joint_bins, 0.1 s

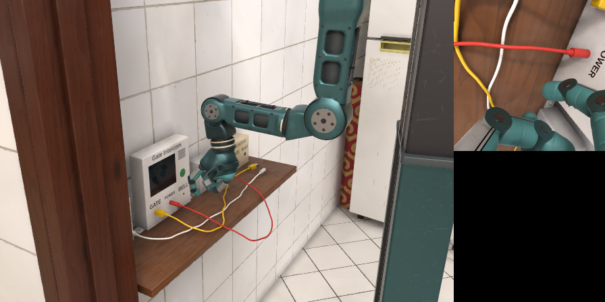R joints 8 -6 100 5 -105 23, 384 -57 73, 41 -23 -88, 76 -45 47, 35, tips 0 30 107, 21 12 152, -21 12 152. Torso joints 795. Base. Camera 12 959 611, 28 -89 -36, -96 -29 -1

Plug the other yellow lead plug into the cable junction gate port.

144 127 129 126 127 117 60 128 128 128 128 128 128 128 128 128 128 128 128 128
